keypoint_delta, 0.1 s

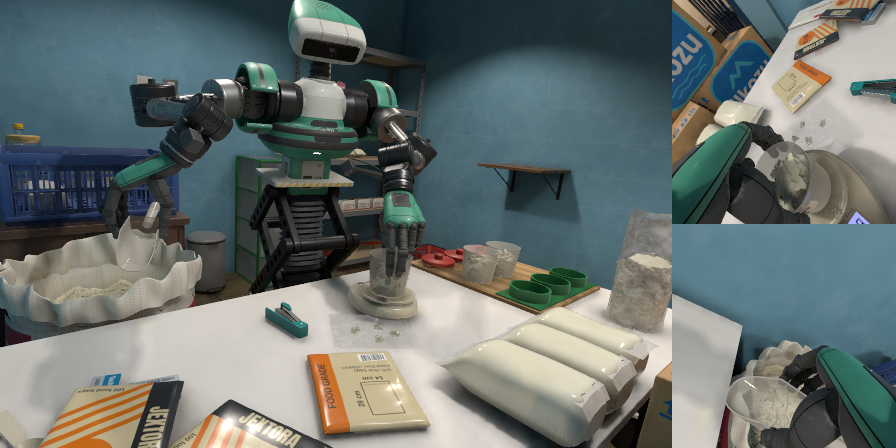R -320 181 651, -7 100 7, -96 -4 -28, 51, tips 16 11 125, 21 77 126, 4 76 126, -13 76 122, -28 74 109. L 120 235 733, 1 100 0, -5 0 100, 74, tips 15 -3 125, 24 -91 125, 6 -92 125, -10 -40 66, -21 -39 60. Base. Camera 1083, 1 22 97, 100 -7 0

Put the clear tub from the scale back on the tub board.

R531504478497500464522502488t503557477i500469491m501482495r500493499l500498500 L500500500500499484499499516t500500501i500500501m500499500r500500500l501500500 B500500500
